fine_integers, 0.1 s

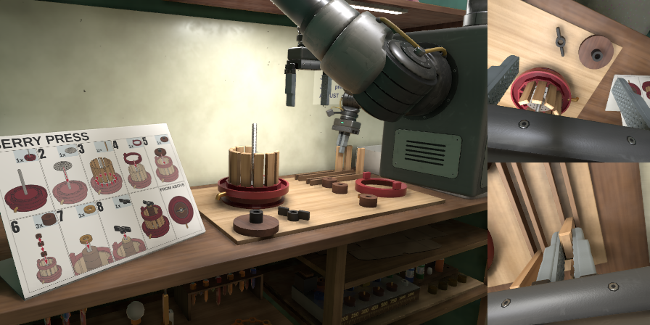R 674 -404 917, 5 23 -97, 98 -21 0, 11. L 363 134 1132, 0 0 -100, 0 100 0, 110. Base. Camera -278 831 1169, 77 -60 -20, -61 -79 2
67400,-40354,91692,-23172,-18689,-2848,1111,36264,13378,113183,-21,31414,-11,11000,0,0,0

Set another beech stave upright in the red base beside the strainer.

67408,-40359,92480,-23173,-18695,-2862,3,36270,13381,113181,-21,31413,-11,11000,0,0,0
